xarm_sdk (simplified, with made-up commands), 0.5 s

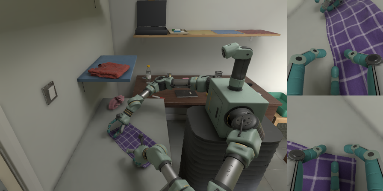R 686 -40 815, 55 54 -64, 58 -80 -17, 43, tips 0 -30 147, 26 15 147, -25 14 147. L 535 120 815, 52 -56 -64, -61 -77 18, 43, tips 0 30 146, 26 -15 146, -25 -15 146. Base. Camera 434 768 1543, 5 -88 -48, -100 -5 -2
right.set_servo_cartesian([686.0, -40.0, 815.1, -164.9, -48.3, 24.7])
right.set_gripper_position(257)
right.move_thumb(0.0, -30.3, 146.6)
right.move_index(26.1, 15.1, 146.8)
right.move_middle(-24.6, 13.6, 146.6)
left.set_servo_cartesian([534.7, 120.2, 815.4, 164.7, -48.2, -27.0])
left.set_gripper_position(260)
left.move_thumb(0.0, 29.9, 146.3)
left.move_index(26.5, -15.2, 146.5)
left.move_middle(-24.8, -14.5, 146.3)
base.move(0.0, 0.0, 0.0)

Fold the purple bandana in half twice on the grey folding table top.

right.set_servo_cartesian([691.8, -47.6, 813.8, -164.9, -48.4, 24.8])
right.set_gripper_position(277)
right.move_thumb(0.0, -30.4, 146.6)
right.move_index(26.2, 14.6, 146.7)
right.move_middle(-28.8, 17.7, 146.7)
left.set_servo_cartesian([534.9, 120.0, 814.2, 164.5, -48.3, -26.9])
left.set_gripper_position(279)
left.move_thumb(0.0, 30.0, 146.3)
left.move_index(26.5, -15.3, 146.4)
left.move_middle(-29.4, -16.5, 147.3)
base.move(-0.1, 0.0, 0.0)
